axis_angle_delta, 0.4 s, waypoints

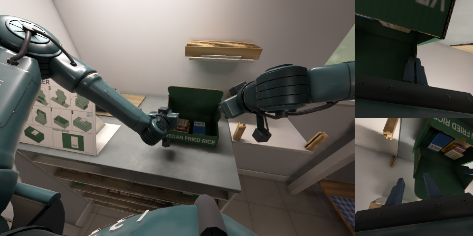R 474 -87 228, 76 10 -64, -42 83 -37, 44. L 534 141 121, 94 3 -34, -4 100 -2, 2. Base. Head 12 40. Camera 112 17 450, 75 16 -64, 20 -98 0

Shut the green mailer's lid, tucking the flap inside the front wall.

right position: 2.5 2.6 5.0; rotation: -0.58 0.54 0.61 29.8
left position: 0.0 -0.1 -0.3; rotation: 0.11 0.96 -0.26 0.8; gripper: 0.0
base: 0.0 0.0 0.1
